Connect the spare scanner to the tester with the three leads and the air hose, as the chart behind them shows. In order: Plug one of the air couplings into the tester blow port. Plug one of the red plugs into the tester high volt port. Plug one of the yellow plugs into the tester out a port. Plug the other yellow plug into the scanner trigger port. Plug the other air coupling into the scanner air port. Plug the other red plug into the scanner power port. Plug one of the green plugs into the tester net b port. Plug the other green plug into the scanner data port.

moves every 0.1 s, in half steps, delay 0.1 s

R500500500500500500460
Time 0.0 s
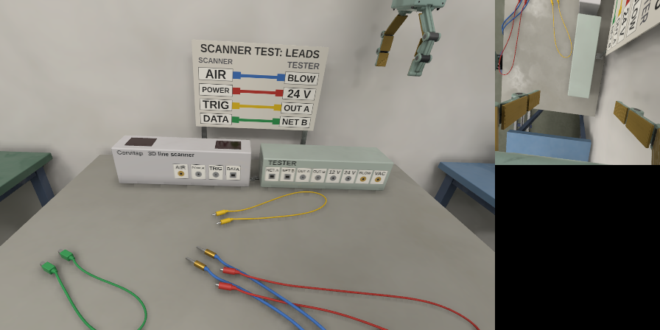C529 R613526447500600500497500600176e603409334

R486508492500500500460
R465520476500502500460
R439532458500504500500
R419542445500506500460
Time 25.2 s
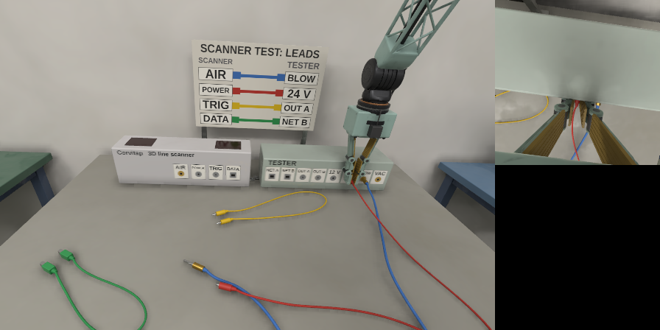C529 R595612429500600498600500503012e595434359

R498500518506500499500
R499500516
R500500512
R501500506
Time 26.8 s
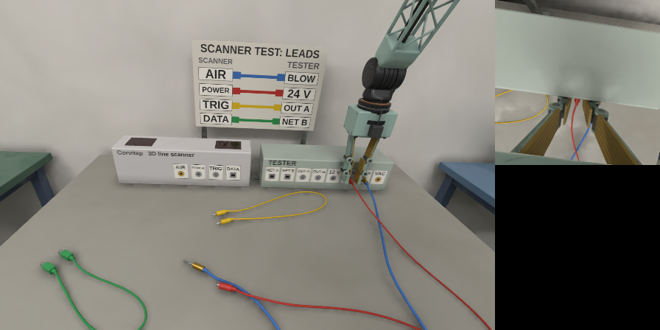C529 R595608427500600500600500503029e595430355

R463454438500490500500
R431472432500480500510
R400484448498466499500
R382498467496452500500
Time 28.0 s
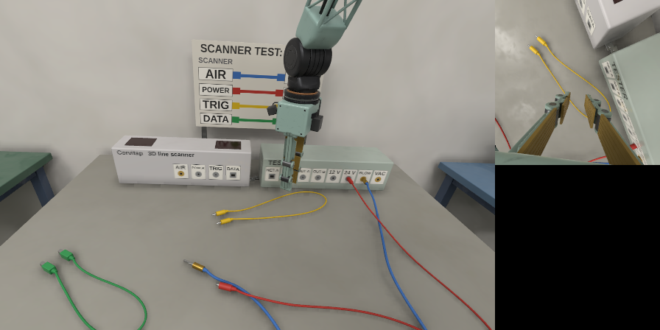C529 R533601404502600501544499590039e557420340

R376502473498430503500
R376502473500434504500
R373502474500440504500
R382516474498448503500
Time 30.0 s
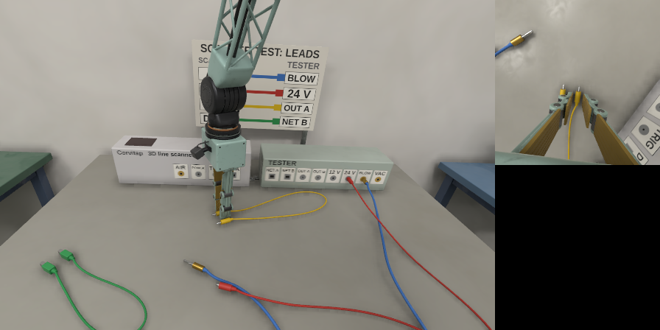C529 R486623394500600500456500590026e522439341

hold
R500500500500500500473
hold
hold
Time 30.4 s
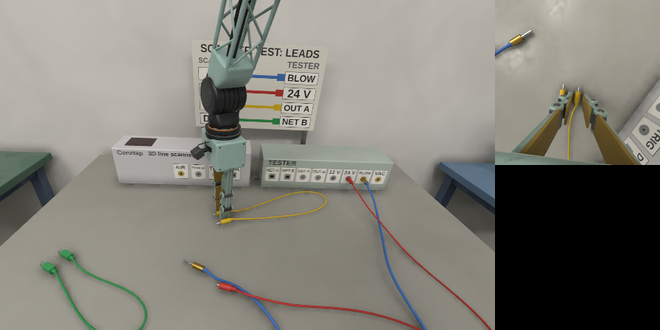C529 R486623394500600500456500590017e522439341

hold
hold
hold
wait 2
R502470501500502500500
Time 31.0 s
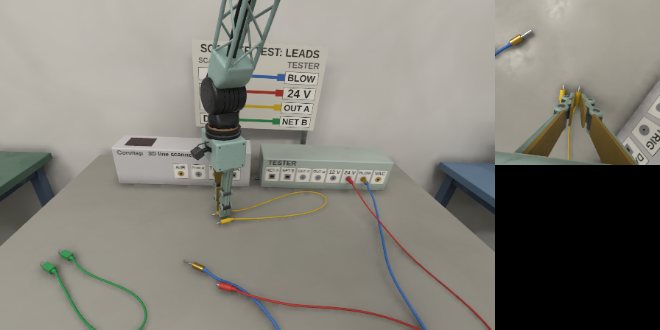C529 R486623394500600500456500590012e522439341

R507438500500508500500
R531414503500530500500
R558418510498552499500
R582444513496566500500
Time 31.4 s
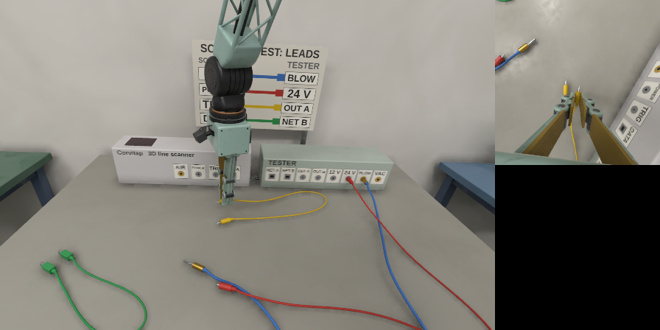C529 R490609395499600502470498595012e526431336

R593474513496572500500
R594496515498574499500
R590498513499572497500
R586500513500572496500
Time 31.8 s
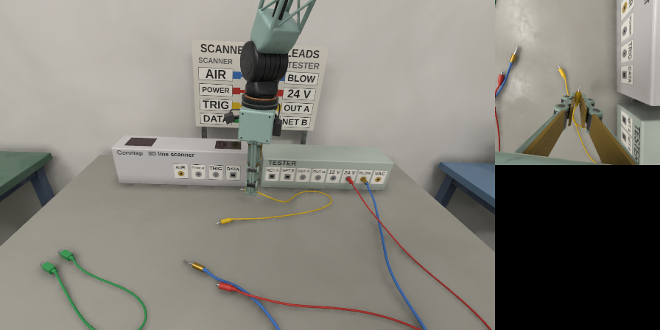C529 R512604398498600500529500596012e543422337

R584502512498574496500
R584500512499574497500
R587500511499572497500
R587500511499572497500
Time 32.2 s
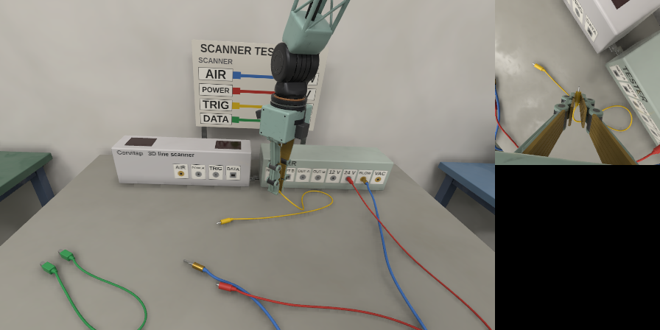C529 R528604400499600500570501571012e551421339

R591502516499572497500
R596508524499570497500
R596516538499568497500
R566532564499552497500
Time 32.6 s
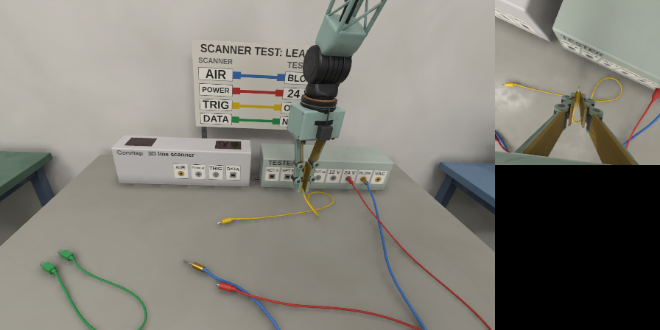C529 R548605404498600500597502525012e563420342

R530542584500534496500
R507534580501516494500
R498516560
R497502531
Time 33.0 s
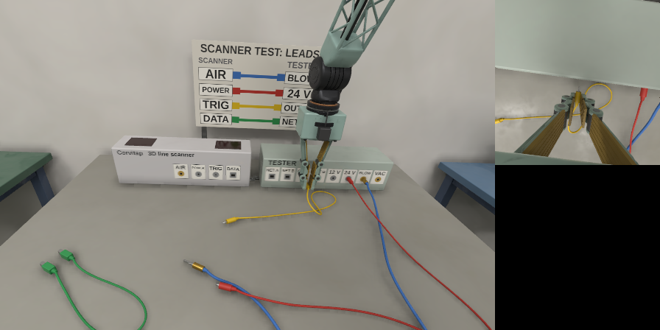C529 R555612420500600497600500502012e569431353

hold
hold
hold
hold
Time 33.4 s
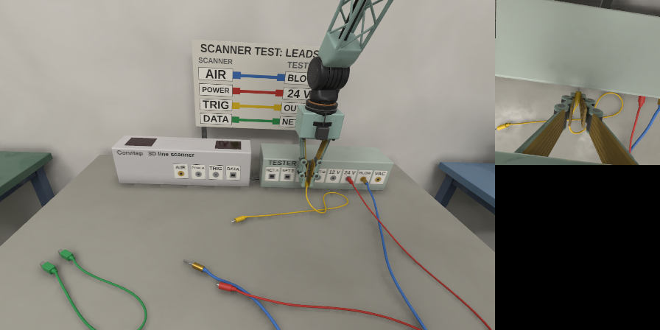C529 R554612422500600500600500503012e568432354

hold
hold
R499502502
R497502505
R498502508
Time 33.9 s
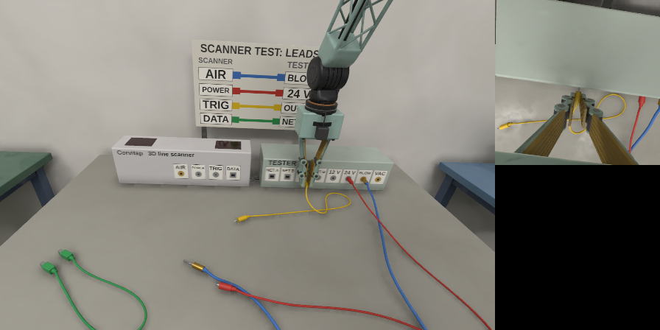C529 R554612422500600500600500503012e568432354

R499500509
R500500512
R500500512
R499500509
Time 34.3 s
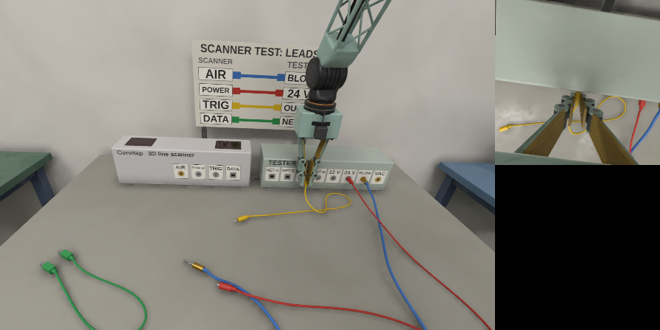C529 R554612424501600500600500503012e568433355

R498500511502500501500
R500500512
R499500513
R499500513
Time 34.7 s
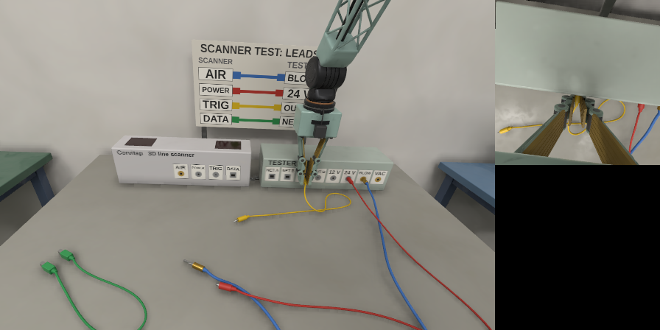C529 R554612426500600499600500503012e568434356

R498502515
R498502518
R497502520
R498502515
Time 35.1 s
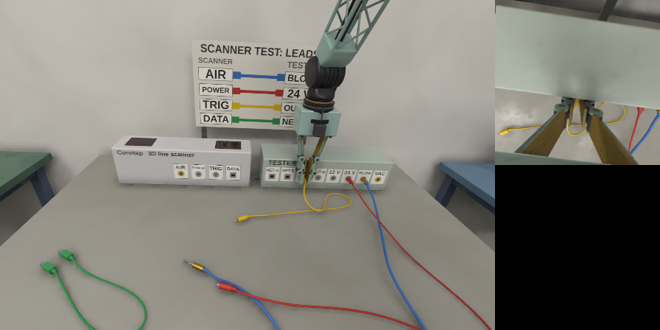C529 R554612428500600499600500503012e568435357

hold
R498502511
R499502506
R500502504
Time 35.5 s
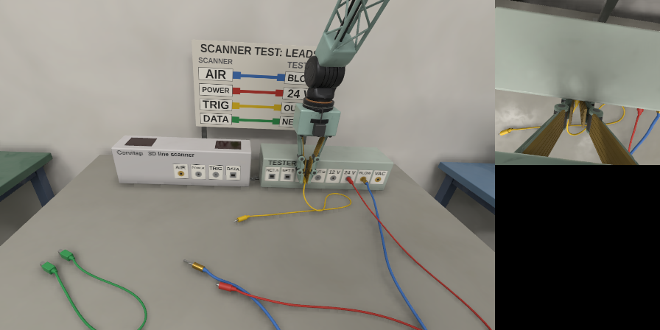C529 R554612428500600499600500503012e568435357

hold
R500500504
hold
hold
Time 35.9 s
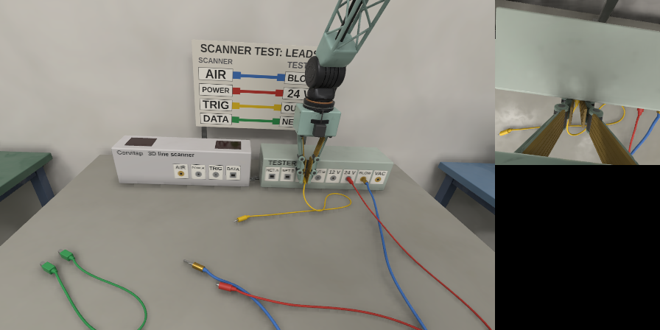C529 R554612428500600499600500503012e568435357

R500500500500500500500
hold
hold
hold
R500500500500500500517
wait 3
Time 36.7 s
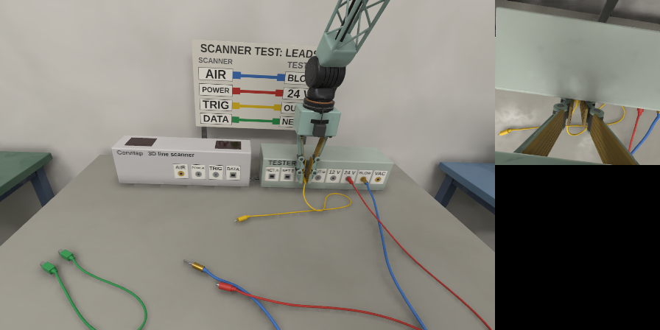C529 R554612428500600500600500503022e568435357

hold
hold
R499496497
R500476488502500501500
R497456475502498501500
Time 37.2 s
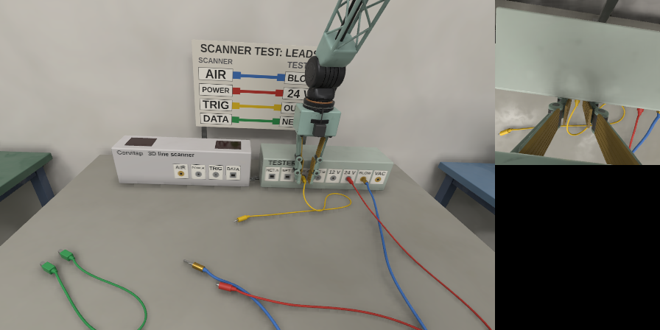C529 R554611427500600500600500503030e569433355

R484448446500490500500
R467460424498478499510
R445478429498458499500
R434492447498440499500
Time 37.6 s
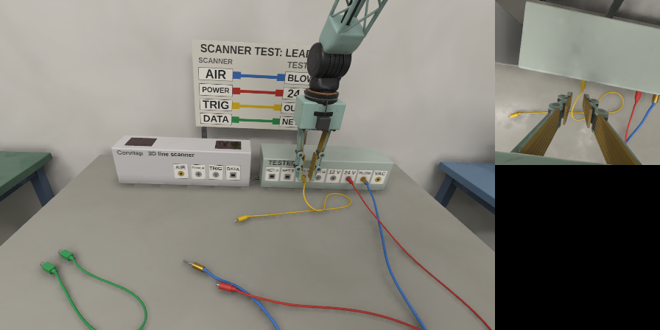C529 R551603417500600501599500511030e567424347

R434502459496432500500
R438500464496432500500
R444500468497432501500
R445500471497432501500
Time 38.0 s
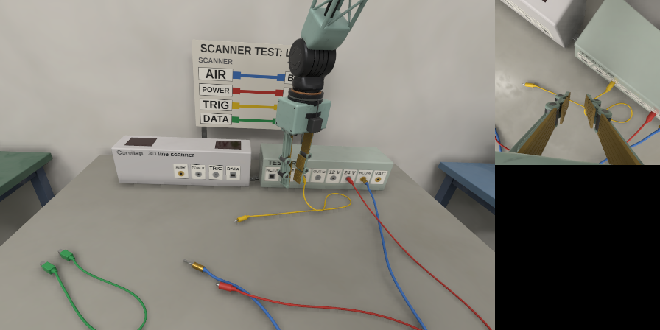C529 R537601407501600501584499555039e558421341

R448498470499432502500
R448500473499434502500
R448502470499432502500
R447502472499432502500
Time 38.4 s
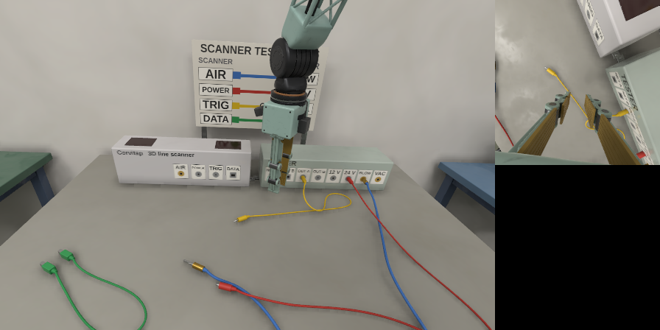C529 R524601400501600501540499592040e549420337

R446500469499434502500
R446500469497434501500
R441504466497432501500
R437514466499434502500
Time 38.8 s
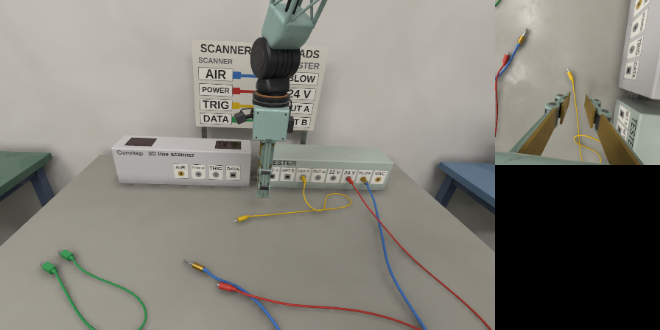C529 R514601395501600501496500600039e543420334

R439534465499440502500
R446552469499450502500
R465554481499472502500
R486544492
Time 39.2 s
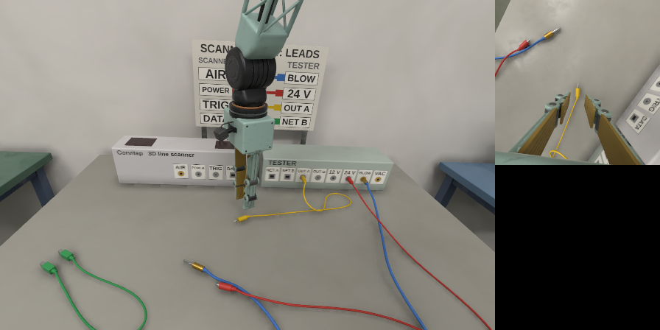C529 R500610387501600500450501587040e531426334

R498524499
hold
hold
hold
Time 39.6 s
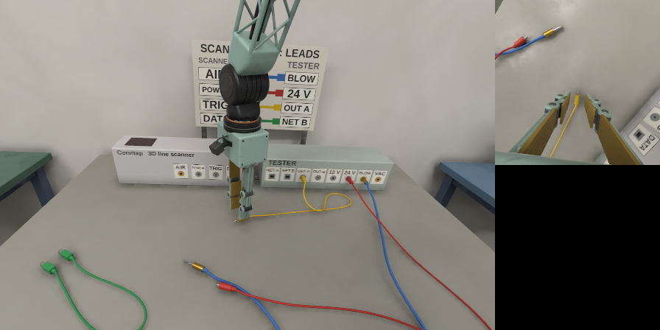C529 R499614386501600500450500586040e530428335

R512514507499500502490
R522526514
R520536513
R511534505
